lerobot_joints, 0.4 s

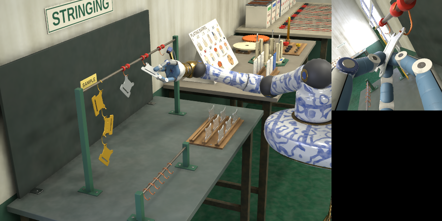R joints 52 118 111 89 147 -42 -104, 653 124 307, 34 92 20, 50 0 -86, 0, tips 0 -9 147, 6 4 146, -6 4 146. Torso joints 511. Base. Camera -136 1674 855, 40 -83 -38, -91 -42 -4
{"j1.pos": 52.0, "j2.pos": 118.0, "j3.pos": 111.3, "j4.pos": 88.7, "j5.pos": 147.3, "j6.pos": -42.4, "j7.pos": -104.0, "grip.pos": 0, "thumb_x.pos": 0.0, "thumb_y.pos": -9.3, "thumb_z.pos": 146.5, "index_x.pos": 5.9, "index_y.pos": 3.7, "index_z.pos": 145.9, "middle_x.pos": -6.2, "middle_y.pos": 3.9, "middle_z.pos": 145.9, "t1.pos": 511.0, "forward.pos": 0.0, "left.pos": 0.0, "turn_left.pos": 0.0}

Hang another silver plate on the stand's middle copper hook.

{"j1.pos": 50.4, "j2.pos": 118.4, "j3.pos": 113.1, "j4.pos": 85.8, "j5.pos": 145.1, "j6.pos": -46.0, "j7.pos": -110.8, "grip.pos": 0, "thumb_x.pos": 0.0, "thumb_y.pos": 5.7, "thumb_z.pos": 137.7, "index_x.pos": -4.1, "index_y.pos": -8.3, "index_z.pos": 137.8, "middle_x.pos": 3.1, "middle_y.pos": -7.1, "middle_z.pos": 138.7, "t1.pos": 511.0, "forward.pos": -0.2, "left.pos": 0.0, "turn_left.pos": 0.0}
